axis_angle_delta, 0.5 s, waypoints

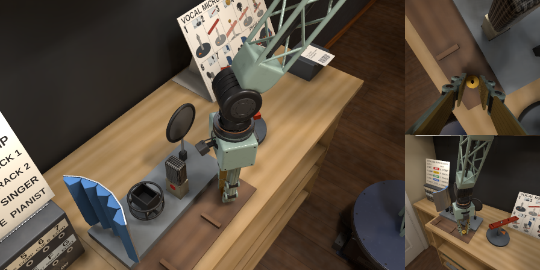R 735 431 856, 0 1 -100, 51 -86 -1, 31. Base. Camera 639 995 1711, 19 -64 -75, -96 -29 0

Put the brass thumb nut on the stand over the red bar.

position: 0.1 -0.2 3.5; rotation: -0.01 0.02 1.00 1.0; gripper: 0.0
base: 0.0 0.0 0.0
